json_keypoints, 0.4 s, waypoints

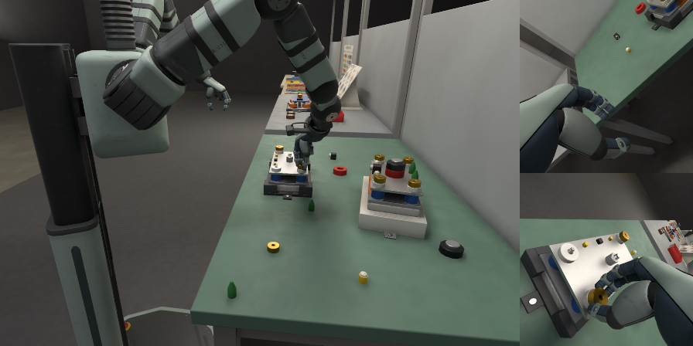R 476 -121 939, -1 0 -100, 17 99 0, 17, tips 12 25 104, 21 55 105, 5 55 105, -8 34 50. L 374 389 1016, 0 -1 -100, -94 34 -1, 37, tips 12 -15 105, 20 -64 105, 5 -64 105, -8 -34 55. Base. Camera 53 -863 1248, 34 86 -37, 93 -37 1
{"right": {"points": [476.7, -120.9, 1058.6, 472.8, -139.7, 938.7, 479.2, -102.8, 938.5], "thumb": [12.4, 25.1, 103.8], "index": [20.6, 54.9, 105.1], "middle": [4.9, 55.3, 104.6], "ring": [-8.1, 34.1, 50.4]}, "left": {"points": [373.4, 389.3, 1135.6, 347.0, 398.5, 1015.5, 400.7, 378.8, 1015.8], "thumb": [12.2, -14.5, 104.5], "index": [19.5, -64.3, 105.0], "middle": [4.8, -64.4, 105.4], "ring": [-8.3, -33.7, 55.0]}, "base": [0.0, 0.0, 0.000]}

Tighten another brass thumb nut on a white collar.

{"right": {"points": [475.5, -119.1, 1060.8, 472.9, -131.0, 940.9, 478.4, -109.0, 940.7], "thumb": [15.5, 51.2, 92.8], "index": [17.8, 39.8, 99.9], "middle": [4.7, 42.8, 99.4], "ring": [-8.1, 35.1, 47.1]}, "left": {"points": [373.2, 389.2, 1135.7, 346.9, 398.4, 1015.6, 400.6, 378.7, 1015.9], "thumb": [12.3, -14.2, 104.6], "index": [19.5, -64.4, 105.0], "ring": [-8.3, -33.7, 54.4]}}
